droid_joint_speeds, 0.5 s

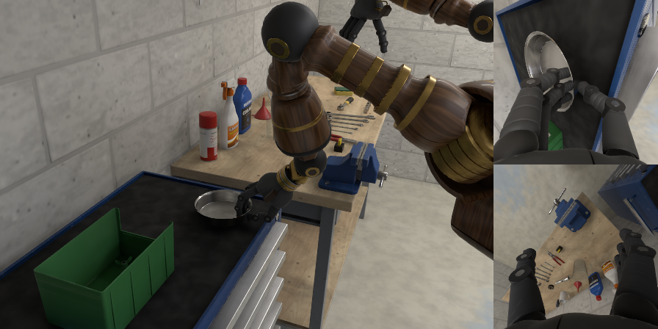R joints 110 -22 7 8 -116 -66, 666 26 389, 0 0 -100, 0 100 0, 126, tips 0 -75 145, 23 74 147, 0 74 147, -23 74 147. L joints -47 138 128 -147 53 -34, 493 455 32, 47 43 -77, -57 -52 -64, 2, tips 0 11 145, 23 -14 146, 0 -8 148, -23 -12 146. Torso joints 806. Camera -407 861 639, 83 -36 -43, -40 -92 2

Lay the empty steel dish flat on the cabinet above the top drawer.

[-0.04, 0.00, 0.08, -0.01, -0.04, 0.01, 0.00, 0.000, 0.000, 0.000, 0.000, 0.000, 0.000, 0.000, 0.000, 0.000, 0.000, 0.000, 0.000, 0.12, -0.05, 0.06, 0.08, 0.03, -0.12, 0.75, 0.000, 0.026, 0.001, 0.000, -0.021, 0.003, 0.000, -0.030, 0.000, 0.000, -0.020, 0.001, 0.000]
